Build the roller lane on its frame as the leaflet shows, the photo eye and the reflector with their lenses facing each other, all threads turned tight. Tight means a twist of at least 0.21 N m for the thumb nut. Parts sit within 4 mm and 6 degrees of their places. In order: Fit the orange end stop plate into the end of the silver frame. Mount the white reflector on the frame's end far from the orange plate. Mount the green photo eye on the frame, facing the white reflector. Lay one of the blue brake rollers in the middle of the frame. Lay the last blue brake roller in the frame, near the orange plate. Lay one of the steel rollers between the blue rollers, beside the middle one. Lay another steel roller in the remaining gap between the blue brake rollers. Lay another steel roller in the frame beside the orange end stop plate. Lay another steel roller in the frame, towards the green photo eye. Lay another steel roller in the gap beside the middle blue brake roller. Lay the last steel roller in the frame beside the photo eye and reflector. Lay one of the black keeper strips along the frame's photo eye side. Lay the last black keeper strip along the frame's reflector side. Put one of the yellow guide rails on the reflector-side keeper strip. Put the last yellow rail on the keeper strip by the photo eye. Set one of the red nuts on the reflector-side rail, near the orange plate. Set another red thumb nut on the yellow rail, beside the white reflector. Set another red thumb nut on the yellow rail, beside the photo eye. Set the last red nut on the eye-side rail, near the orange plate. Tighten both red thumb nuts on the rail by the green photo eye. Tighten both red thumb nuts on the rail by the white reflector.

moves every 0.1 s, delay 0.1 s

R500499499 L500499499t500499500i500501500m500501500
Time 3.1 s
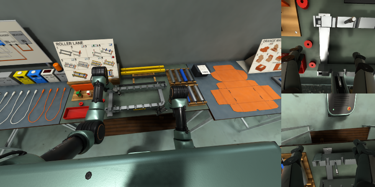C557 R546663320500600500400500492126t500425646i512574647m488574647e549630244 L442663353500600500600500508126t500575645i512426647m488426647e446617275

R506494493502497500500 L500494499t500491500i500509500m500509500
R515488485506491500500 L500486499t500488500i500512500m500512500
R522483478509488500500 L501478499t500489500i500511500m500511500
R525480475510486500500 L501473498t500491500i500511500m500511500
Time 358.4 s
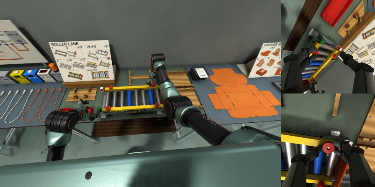C557 R525659376500600500597500526025t500478646i512520647m488521647e540603298 L427637314495580560439450562060t500539645i512462647m488462647e419625208

R500499499500518500500t500534481i500474488m500473488
R501498499500508500500m500476489
Ri500474488m500475489
hold
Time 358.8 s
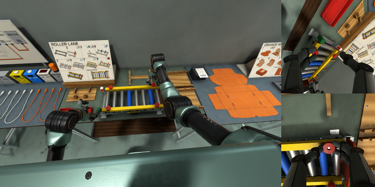C557 R524659376500600500600500506020t500482644i512518646m488519646e540603298 L427637314495580560439450562060t500539645i512462647m488462647e419625208

hold
hold
R501498499501514500500
R501498499501524500500
R501498499500519500500
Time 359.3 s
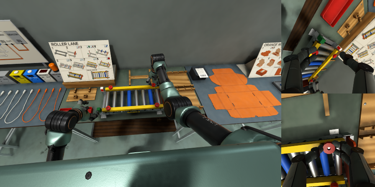C557 R525659376500600500600500495020t500482644i512518646m488519646e540603297 L427637314495580560439450562060t500539645i512462647m488462647e419625208

R501498498
hold
hold
R501498498t500525488i500481492m500481492 L491499496
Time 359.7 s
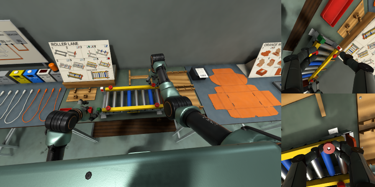C557 R525659376500600500599500485020t500482644i512518646m488519646e540603297 L427637314495580560439450562060t500539645i512462647m488462647e419625208

R501497499500500500500t500509497i500493498m500493498 L482499494
R501498499t500499500i500501500m500501500 L479499493
Rt500498500i500502500m500502500 L480499493501500500500
R501499499t500497500i500503500m500503500 L484498494
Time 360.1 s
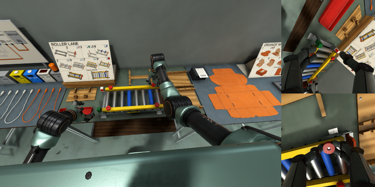C557 R525659376500600500599500486023t500480645i512519646m488521646e541603298 L421637312495580560439450562060t500539645i512462647m488462647e397614207

Rt500496500i500504500m500503500 L488498495
Rt500487500i500514500m500513500 L489498496
R501498498t500484500i500520500m500517500 L488499496
R501492498i500515500m500513500 L491499496
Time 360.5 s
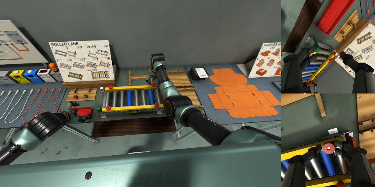C557 R525659376500600500599500485039t500472645i512527646m488528646e540603298 L414637311495580560439450561060t500539645i512462647m488462647e372589210

R502478497501500500500i500508500
R506470491502499501500
R513474476502498501500 L502498498
R519483464503497500500
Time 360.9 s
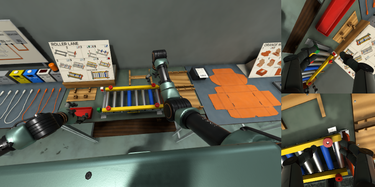C557 R526650373499600502599501486059t500462645i512538646m488537646e540605296 L413637310495580560439450561060t500539645i512462647m488462647e364571217

R523492456503497500500
R525497452503497500500
R527500450505497500500
R527501450508497500500
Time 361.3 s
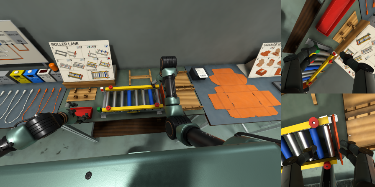C557 R535647356499600508599502490059t500462645i512538646m488538646e542618281 L413637310495580560439450561060t500539645i512462647m488462647e364573217

R526501450509497500500
R526501450508498500500
R527500450507498500500
R527500451504497500500
